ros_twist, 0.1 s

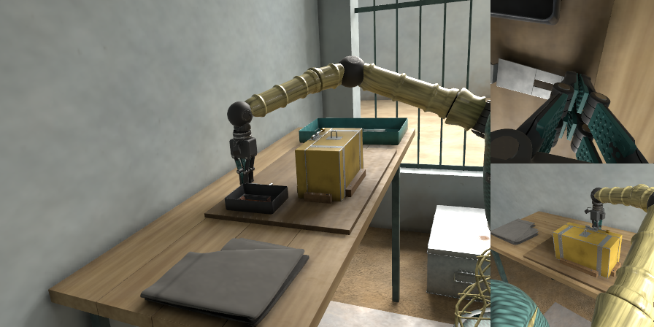R 924 -238 43, 0 0 -100, 82 -58 0, 1. Base. Camera 885 1210 529, 3 -96 -28, -100 0 -10

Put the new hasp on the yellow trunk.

twist: {linear: {x: -0.055, y: 0.011, z: 0.123}, angular: {x: 0.00, y: 0.00, z: -0.27}}
gripper: {position: 0.000}
cmd_vel: {linear: {x: 0.000, y: 0.000}, angular: {z: 0.00}}
